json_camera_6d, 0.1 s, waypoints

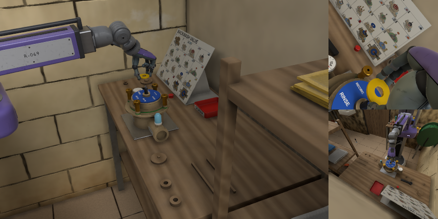R -82 -144 1229, 4 87 49, 71 -37 60, 37, tips 15 19 122, 24 71 123, 6 70 123, -8 28 65, -17 30 57. Base. Camera 694, -4 -87 -49
{"arm": {"position": [-0.082, -0.144, 1.229], "rotation": [-0.703, -0.325, 0.633, 0.710, -0.372, 0.598], "gripper": 0.037, "thumb": [0.015, 0.019, 0.122], "index": [0.024, 0.071, 0.123], "middle": [0.006, 0.070, 0.123], "ring": [-0.008, 0.028, 0.065], "little": [-0.017, 0.030, 0.057]}, "base": [0.000, 0.000, 0.000]}

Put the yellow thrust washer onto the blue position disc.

{"arm": {"position": [-0.078, -0.142, 1.216], "rotation": [-0.691, -0.325, 0.646, 0.721, -0.364, 0.589], "gripper": 0.023, "thumb": [0.016, 0.034, 0.119], "index": [0.023, 0.063, 0.122], "middle": [0.006, 0.063, 0.121], "ring": [-0.008, 0.028, 0.064], "little": [-0.017, 0.030, 0.057]}, "base": [0.000, 0.000, 0.000]}
